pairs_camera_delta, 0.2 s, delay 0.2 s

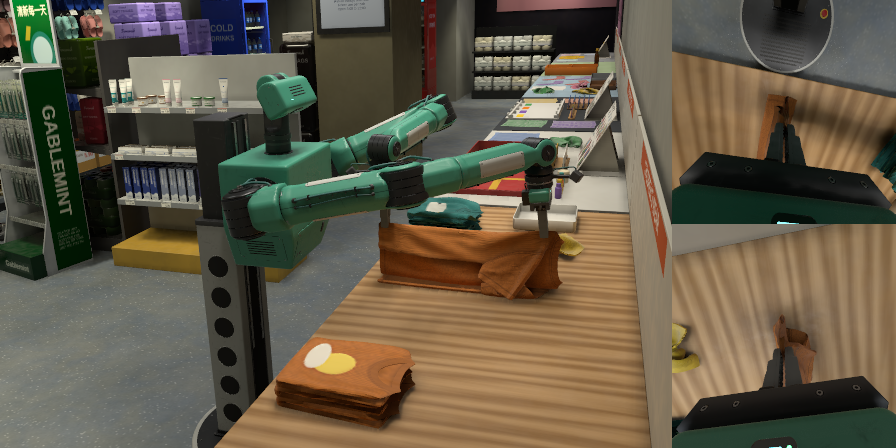R 529 21 1726, 16 95 25, -34 29 -89, 5. L 136 -5 1870, 5 95 31, 34 -30 89, 4. Base. Camera 727, -5 -95 -30

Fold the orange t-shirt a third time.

R: position x=+6 y=-22 z=+12 rotation rx=+0.0 ry=+0.0 rz=-0.1 grip=+2 | L: position x=+6 y=-22 z=+12 rotation rx=+0.2 ry=-0.1 rz=+0.2 grip=+2 | base forward=+0 left=+0 turn_left=+0.0
